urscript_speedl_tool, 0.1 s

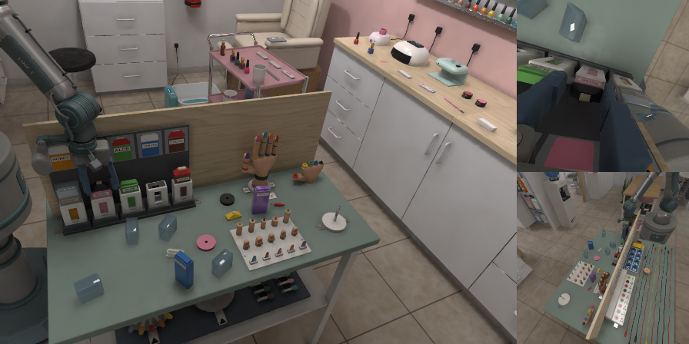R -392 733 761, -5 100 -2, -91 -5 -41, 57. Base. Camera 878, 7 63 77, 99 -12 0

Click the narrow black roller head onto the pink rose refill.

speedl(in_tool([0.006, 0.010, -0.108, 0.00, 0.00, 0.00]), a=5)
rq_move(75)
set_base([0.000, 0.000, 0.00])
